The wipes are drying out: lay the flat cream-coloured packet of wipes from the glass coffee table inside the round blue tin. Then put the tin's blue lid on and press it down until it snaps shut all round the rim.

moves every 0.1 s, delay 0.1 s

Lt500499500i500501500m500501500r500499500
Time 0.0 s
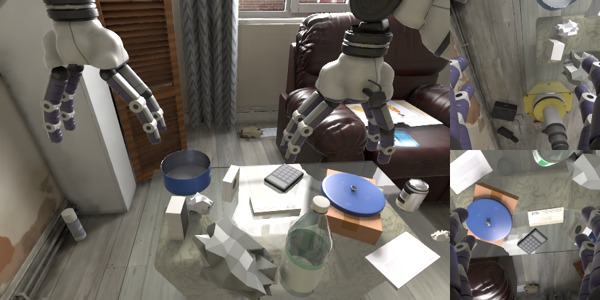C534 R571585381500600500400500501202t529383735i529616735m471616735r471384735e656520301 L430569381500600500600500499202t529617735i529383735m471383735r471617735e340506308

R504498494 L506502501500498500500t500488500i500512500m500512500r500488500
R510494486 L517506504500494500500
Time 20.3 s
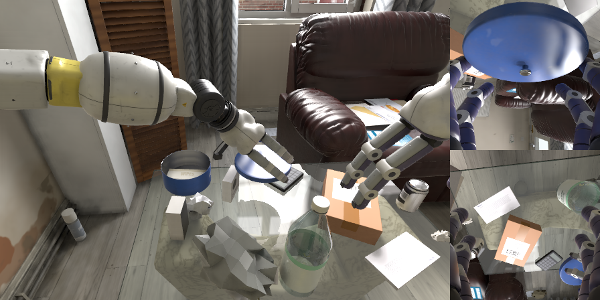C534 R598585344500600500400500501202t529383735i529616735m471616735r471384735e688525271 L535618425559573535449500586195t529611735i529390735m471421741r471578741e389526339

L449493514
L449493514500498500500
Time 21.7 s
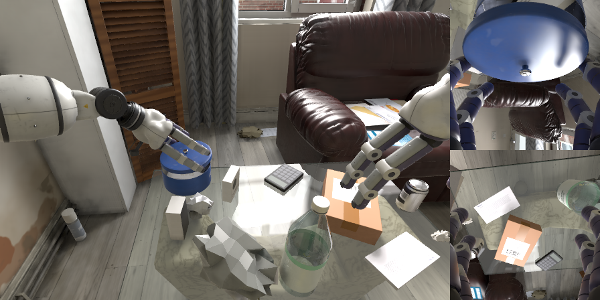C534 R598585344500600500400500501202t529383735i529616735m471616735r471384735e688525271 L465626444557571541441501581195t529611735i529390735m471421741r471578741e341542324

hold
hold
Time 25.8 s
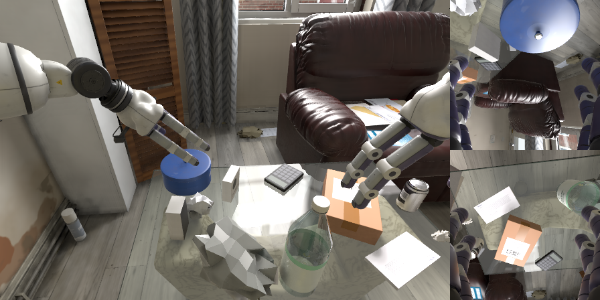C534 R598585344500600500400500501202t529383735i529616735m471616735r471384735e688525271 L462605430552575541440498580202t530617734i529383735m471384735r471617735e334527315

L500501500
hold
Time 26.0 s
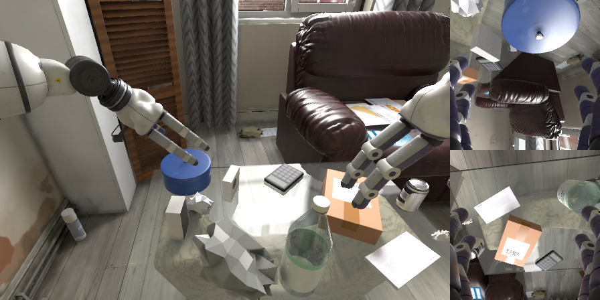C534 R598585344500600500400500501202t529383735i529616735m471616735r471384735e688525271 L462605430552575540440499580202t530617734i529383735m471384735r471617735e334527315

hold
hold
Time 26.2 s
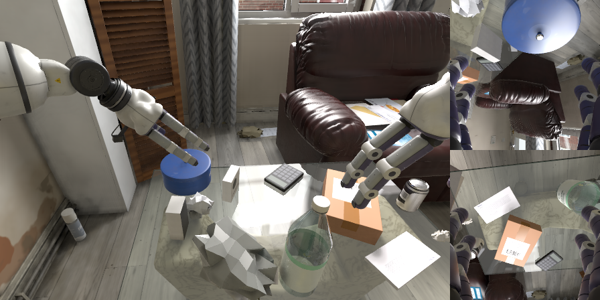C534 R598585344500600500400500501202t529383735i529616735m471616735r471384735e688525272 L462605430552575540440499580202t530617734i529383735m471384735r471617735e334528315

hold
hold
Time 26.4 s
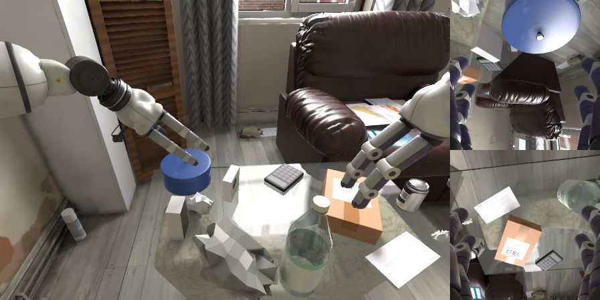C534 R598585344500600500400500501202t529383735i529616735m471616735r471384735e688525272 L462605430552575540440499580202t530617734i529383735m471384735r471617735e334528315

hold
hold
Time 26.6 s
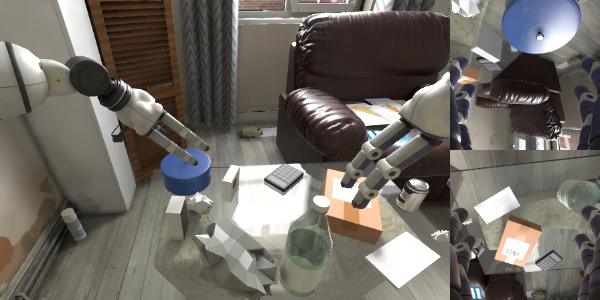C534 R598585344500600500400500501202t529383735i529616735m471616735r471384735e688525272 L462605430552575540440499580202t530617734i529383735m471384735r471617735e334528315

hold
hold
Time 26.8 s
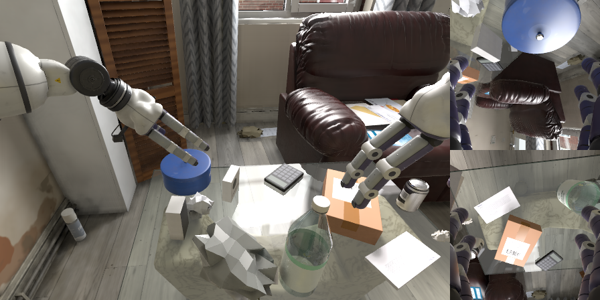C534 R598585344500600500400500501202t529383735i529616735m471616735r471384735e688525272 L462605430552575540440499580202t530617734i529383735m471384735r471617735e334528315

done
